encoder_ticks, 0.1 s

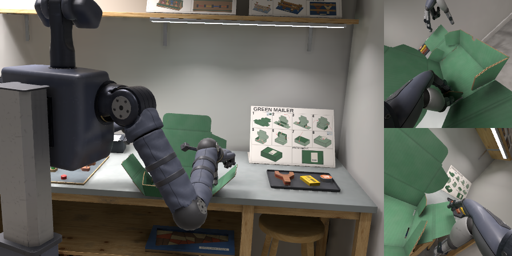R joints -4 34 0 120 18 -54 21, 530 -318 972, 39 0 -92, 92 -1 39, 96, tips 15 -10 123, 24 104 125, 7 105 126, -10 41 66, -22 39 60. L joints 57 24 -75 85 65 -51 -16, 549 -10 907, 9 3 -100, -33 94 0, 0, tips 15 -39 124, 24 -52 126, 7 -52 125, -10 -42 56, -22 -42 51. Torso joints 787. Base. Camera -881 -865 1504, 88 42 -23, 44 -90 3
2007,2433,2050,3414,2251,1435,2282,96,15,-10,123,24,104,125,7,105,126,-10,41,66,-22,39,60,2696,2319,1196,3018,2785,1470,1862,0,15,-39,124,24,-52,126,7,-52,125,-10,-42,56,-22,-42,51,787,0,0,2048

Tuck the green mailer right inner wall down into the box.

1960,2398,2109,3378,2186,1515,2305,96,15,-12,123,24,105,125,7,106,125,-10,41,65,-21,39,59,2696,2318,1196,3014,2789,1471,1858,0,18,-58,116,22,-41,122,6,-46,122,-11,-42,56,-21,-41,52,787,0,0,2048
